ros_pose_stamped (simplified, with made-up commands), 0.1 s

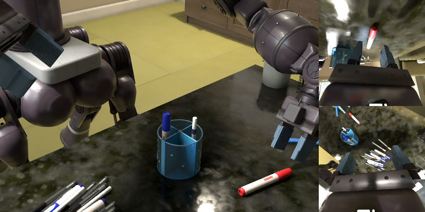R 525 -255 318, 61 44 -65, 60 -80 2, 94. L 765 154 69, -3 -48 -88, 94 -30 13, 46. Camera 984 -479 544, -59 62 -52, 72 69 1
right_pose: {position: {x: 0.5252, y: -0.2547, z: 0.3175}, orientation: {x: -0.862, y: -0.290, z: -0.398, w: 0.122}}
right_gripper: {position: 0.0940}
left_pose: {position: {x: 0.7647, y: 0.1542, z: 0.0688}, orientation: {x: 0.792, y: 0.558, z: -0.157, w: 0.194}}
left_gripper: {position: 0.0459}

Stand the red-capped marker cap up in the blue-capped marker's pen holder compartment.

right_pose: {position: {x: 0.5251, y: -0.2547, z: 0.3175}, orientation: {x: -0.862, y: -0.290, z: -0.398, w: 0.122}}
left_pose: {position: {x: 0.7640, y: 0.1535, z: 0.0638}, orientation: {x: 0.791, y: 0.558, z: -0.157, w: 0.194}}
left_gripper: {position: 0.0340}
